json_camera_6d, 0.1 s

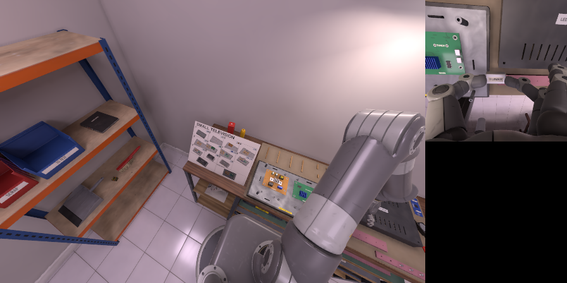R 670 341 733, 4 63 78, 89 33 -31, 34, tips 0 -30 158, 30 111 168, 0 27 160, -30 111 168. Base. Head 28 52. Camera 1742, 0 -62 -79
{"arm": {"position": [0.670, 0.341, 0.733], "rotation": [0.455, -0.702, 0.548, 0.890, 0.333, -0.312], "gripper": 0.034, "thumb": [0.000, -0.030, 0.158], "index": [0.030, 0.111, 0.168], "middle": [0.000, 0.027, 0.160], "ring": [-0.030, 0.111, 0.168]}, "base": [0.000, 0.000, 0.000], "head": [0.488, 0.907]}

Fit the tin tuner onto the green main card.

{"arm": {"position": [0.633, 0.309, 0.762], "rotation": [0.454, -0.701, 0.550, 0.891, 0.335, -0.307], "gripper": 0.019, "thumb": [0.000, -0.028, 0.157], "index": [0.030, 0.110, 0.168], "middle": [0.000, 0.024, 0.159], "ring": [-0.030, 0.111, 0.167]}, "base": [0.000, 0.000, 0.000], "head": [0.485, 0.907]}
